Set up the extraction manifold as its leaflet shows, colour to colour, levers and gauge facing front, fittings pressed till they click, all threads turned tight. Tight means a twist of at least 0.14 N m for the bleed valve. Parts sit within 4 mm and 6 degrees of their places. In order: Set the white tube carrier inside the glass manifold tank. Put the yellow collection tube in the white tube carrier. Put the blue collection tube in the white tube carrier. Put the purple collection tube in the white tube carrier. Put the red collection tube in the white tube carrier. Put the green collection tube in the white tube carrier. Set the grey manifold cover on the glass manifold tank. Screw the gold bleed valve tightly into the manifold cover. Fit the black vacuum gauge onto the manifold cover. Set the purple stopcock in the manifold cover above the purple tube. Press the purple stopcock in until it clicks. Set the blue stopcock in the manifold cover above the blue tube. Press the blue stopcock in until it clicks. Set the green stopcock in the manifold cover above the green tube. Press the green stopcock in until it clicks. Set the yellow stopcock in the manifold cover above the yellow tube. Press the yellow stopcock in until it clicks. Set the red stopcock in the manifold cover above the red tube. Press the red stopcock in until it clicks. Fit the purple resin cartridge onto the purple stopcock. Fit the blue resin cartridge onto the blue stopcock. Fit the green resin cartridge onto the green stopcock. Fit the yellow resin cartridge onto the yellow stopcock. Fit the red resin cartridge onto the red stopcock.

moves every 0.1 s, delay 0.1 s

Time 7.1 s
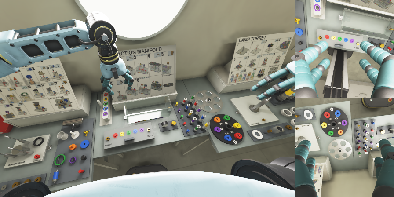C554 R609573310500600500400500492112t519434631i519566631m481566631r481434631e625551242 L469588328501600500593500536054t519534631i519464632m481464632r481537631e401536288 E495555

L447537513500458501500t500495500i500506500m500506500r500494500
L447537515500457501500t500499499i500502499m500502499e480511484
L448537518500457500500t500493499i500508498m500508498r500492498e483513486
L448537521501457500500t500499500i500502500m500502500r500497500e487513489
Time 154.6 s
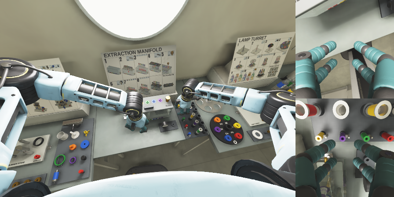C554 R552658339500600499517499401030t519477631i519524631m481523631r481477631e600571289 L488638304500600500595500470029t519523631i519478631m481478631r481522631e418549297 E495555

L544512515501543499500
L544512517501543499500
L545513517501544500500
L546513518501544500500
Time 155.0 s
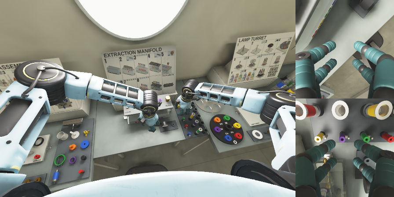C554 R552659339500600500517500401030t519477631i519524631m481523631r481477631e600571289 L502642309500600500572500430030t519523631i519477631m481477631r481523631e432553300 E495555

L545514518501543500500
L541515516501539499500
L535515514501533499500
L523515509501522499500
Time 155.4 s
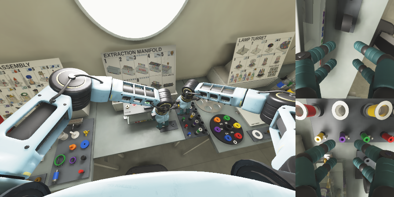C554 R552659339500600500517500401030t519477631i519524631m481523631r481477631e600571289 L514646313500600500538500408030t519523631i519477631m481477631r481523631e446559299 E495555

L512514505
L503510502501505499500
hold
hold
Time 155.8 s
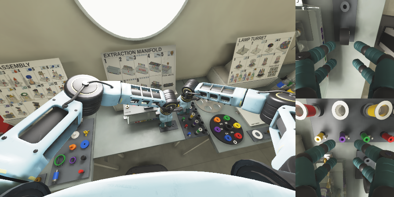C554 R551659339500600500517500401030t519477631i519524631m481523631r481477631e600571289 L520651316500600500520500402030t519523631i519477631m481477631r481523631e453563297 E495555

L499500499500500500500
L499500499
hold
hold
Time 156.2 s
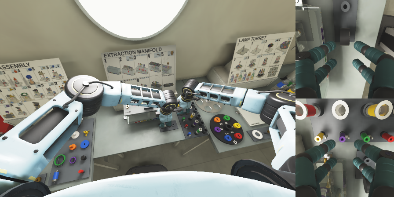C554 R552659339500600500517500401030t519477631i519524631m481523631r481477631e600571289 L521651316500600500520500402030t519523631i519477631m481477631r481523631e453563297 E495555

hold
hold
R498499499
L498499499
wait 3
L499507498
L499515497
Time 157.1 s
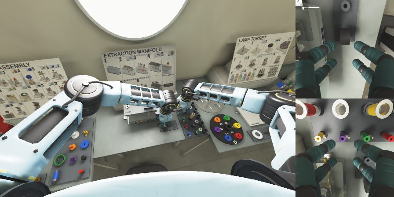C554 R551659339500600500517500401030t519477631i519524631m481523631r481477631e600572289 L520651316500600500520500402030t519523631i519477631m481477631r481523631e453563297 E495555

R499499499 L499524497
L499527498
L499526498
L499520499
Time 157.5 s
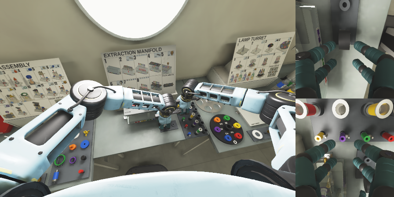C554 R551659339500600500517500401030t519477631i519524631m481523631r481477631e600571289 L520659316500600500520500402030t519523631i519477631m481477631r481523631e455567296 E495555

L499512499
L499506499
hold
hold
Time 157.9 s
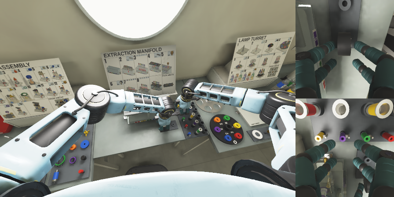C554 R551659339500600500517500401030t519477631i519524631m481523631r481477631e600571289 L520663316500600500520500402030t519523631i519477631m481477631r481523631e456570294 E495555

hold
Lt500494500i500506500m500506500r500494500
Li500505500r500495500
Lt500489496i500517494m500517494r500483494
Lt500495500i500505500m500505500r500496500
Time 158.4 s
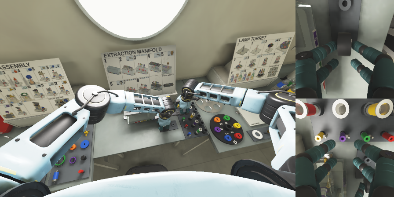C554 R551659339500600500517500401030t519477631i519524631m481523631r481477631e600572289 L520663316500600500520500402020t519518631i519481631m481482631r481519631e456570294 E495555

Lt500501501i500499501m500504501r500497501
Lt500502501i500498501m500500502r500500502
Lm500502501r500497501
Lt500484494i500522491m500519491r500481491
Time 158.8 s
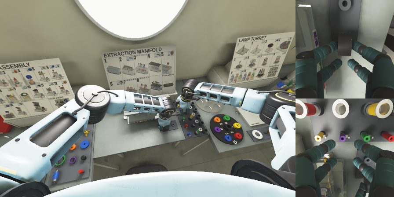C554 R551659339500600500517500401030t519477631i519524631m481523631r481477631e600572289 L520663316500600500520500402020t519518631i519482631m481488631r481513631e456570294 E495555

Lt500470484i500541474m500536474r500464474
Lt500463475i500549457m500542458r500458459
Lt500466477i500547459m500538464r500463465
Lt500468479m500537466r500464467
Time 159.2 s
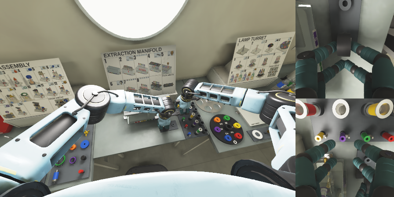C554 R551659339500600500517500401030t519477631i519524631m481523631r481477631e600571289 L520663316500600500520500402013t519513630i519484631m481496628r481505627e456570294 E495555

Li500547460
Li500548459m500537465r500463466
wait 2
L499490499
L499480499
L499464499
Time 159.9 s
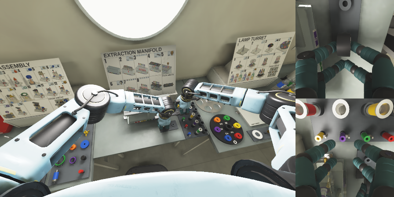C554 R551659339500600500517500401030t519477631i519524631m481523631r481477631e600571289 L520662316500600500520500402013t519513630i519485631m481496628r481505628e456570295 E495555

L498452499
L496448500
L492450500
L479454505
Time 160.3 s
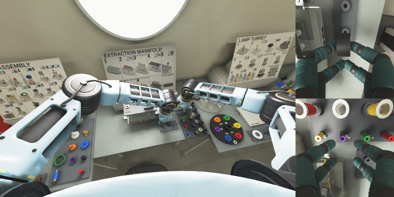C554 R551659339500600500517500401030t519477631i519524631m481523631r481477631e600572289 L520650316501600501520500402013t519513630i519485631m481496628r481505628e452562298 E495555

L465457510
L451460514
L443462517500501500500
L437465519
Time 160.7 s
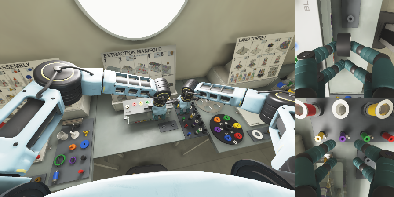C554 R551659339500600500517500401030t519477631i519524631m481523631r481477631e599571289 L509635319501600501520501402013t519513630i519485631m481496628r481505628e442553300 E495555

L435467519
L433469520e446478489
L432472520
L431474520499501501500
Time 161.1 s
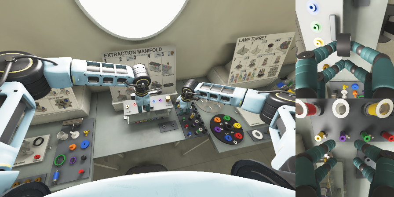C554 R551659339500600500517500401030t519477631i519524631m481523631r481477631e600571289 L490625326501600501519501402012t519513630i519485631m481496628r481505628e424546299 E495555

L433478520
L441483518
L451490514
L467498509
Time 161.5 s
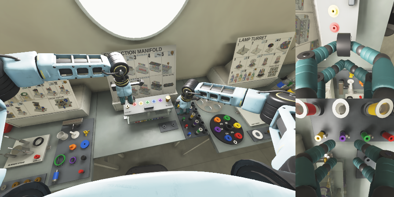C554 R552658339500600500517500401030t519477631i519524631m481523631r481477631e600571289 L471618332501600500518500402012t519513630i519485631m481496628r481505628e409541293 E495555

L481505504
L492506501t499468480i500548458
L497504500
hold
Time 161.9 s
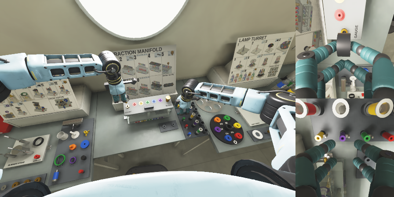C554 R552659339500600500517500401030t519477631i519524631m481523631r481477631e600571289 L464619334500600500518500402012t519513630i519485631m481496628r481505628e405542291 E495555

hold
hold
L500506498503499500500
L500513497505498501500
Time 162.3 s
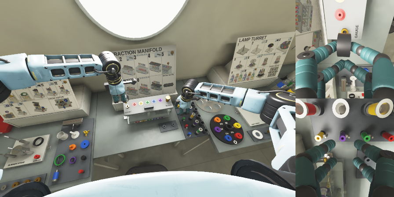C554 R551659339500600500517500401030t519477631i519524631m481523631r481477631e600571289 L464619335500600500518500402012t518513630i519485631m481496628r481505628e405542291 E495555

L500520497505498501500
L500523498504498501500
L500521498
L500517499
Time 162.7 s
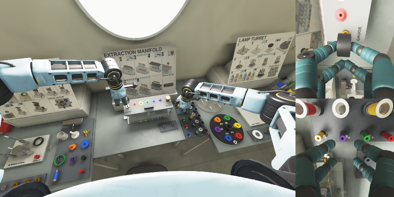C554 R551658339500600500517500401030t519477631i519524631m481523631r481477631e600571289 L464625334499600505520505402012t518513630i519485631m481496628r481505628e405544291 E495555

L500512499
L499510498
Lt501469481m500537466
L499503499
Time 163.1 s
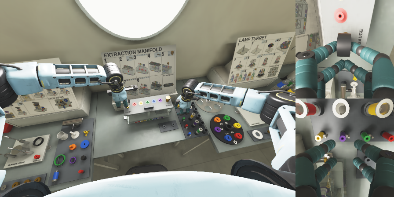C554 R551659339500600500517500401030t519477631i519524631m481523631r481477631e600571289 L465630334499600505520505402012t518513630i519485631m481496628r481505628e405546292 E495555

L499501499
hold
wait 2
L500504499
L500508499
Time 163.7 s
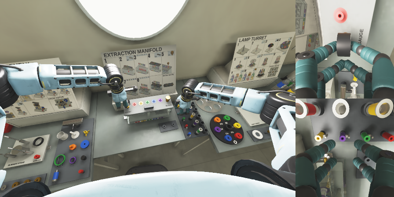C554 R551659339500600500517500401030t519477631i519524631m481523631r481477631e600571289 L464630334499600505520506402013t519513630i519485631m481496628r481505628e406546292 E495555

L500512499e505505503
L499516499e506504503
L499516499e505505503
Lt500467478i500548459m500538464r500463465
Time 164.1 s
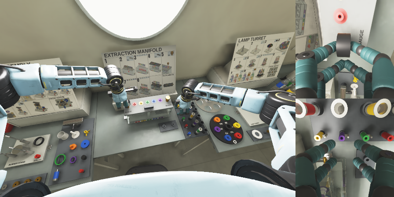C554 R551659340500600500517500401030t519477631i519524631m481523631r481477631e600572290 L465632335500600506520506402012t519513629i519485631m481496628r481505628e406547293 E495555

L499509499t500466477i500549457m500538462r500462463
L499504499
L499502499
hold
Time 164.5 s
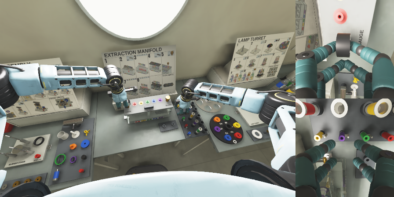C554 R551659340500600500517500401030t519477631i519524631m481523631r481477631e600572290 L465631335501600506520506402012t519513629i519484631m481496628r481505628e406547293 E495555

hold
hold
R500505499
R500511499
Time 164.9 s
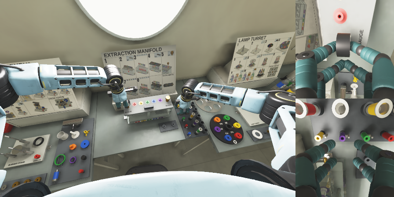C554 R551659339500600500517500401030t519477631i519524631m481523631r481477631e600572290 L465631335500600506520506402012t519513629i519484631m481496628r481505628e406546293 E495555

R500518499
R499521499
R499520499
R499516499
